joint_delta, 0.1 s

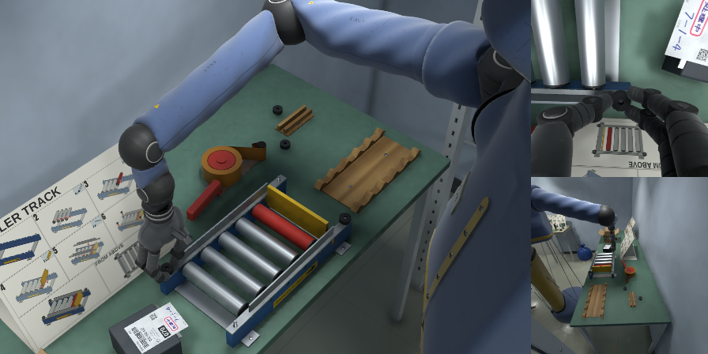R joints 73 39 -94 99 -78 -16 90, 718 -199 93, 0 -1 -100, 52 86 0, 18, tips 0 -22 177, 15 20 178, -15 19 178. Torso joints 885. Base. Camera 296 779 1460, 14 -68 -72, -98 -20 1

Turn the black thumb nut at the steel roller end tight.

R482501525500485488743485t500514494i500489495m500490496 T501 B500500500
